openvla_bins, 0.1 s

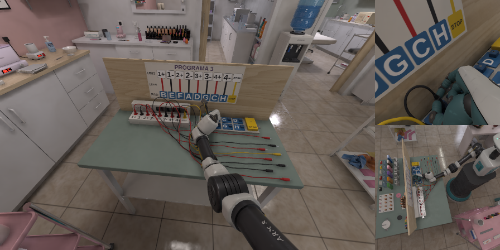R 114 -68 858, -36 -11 93, 90 -28 32, 0, tips 18 38 106, 19 58 109, 7 46 63, -10 43 56, -22 42 51. Base. Head -6 35. Camera 567, 1 -74 -67

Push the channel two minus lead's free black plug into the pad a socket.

128 130 129 128 131 127 0 128 128 128 128 128 128 128 128 128 128 128 128 128 128 128 128 128 128 128 128
